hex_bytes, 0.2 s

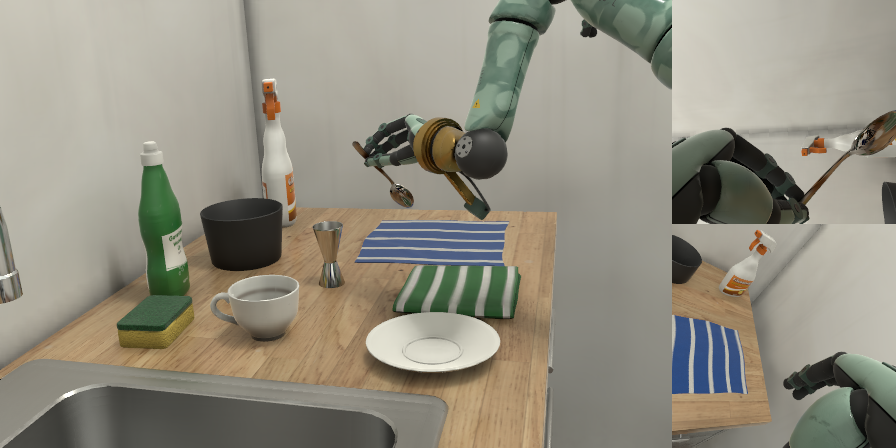R 365 54 988, 0 100 0, -47 0 88, 81, tips 13 -10 103, 18 89 104, 3 90 105. L 37 195 950, -78 42 47, -19 55 -81, 0, tips 13 -34 105, 17 -45 105, 3 -44 106. Camera 1297, -2 29 96, 100 7 0

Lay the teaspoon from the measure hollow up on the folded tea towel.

8008008008008008000008008008008008008008008008008C68A07918068FB699FFF800800800800800800800800800
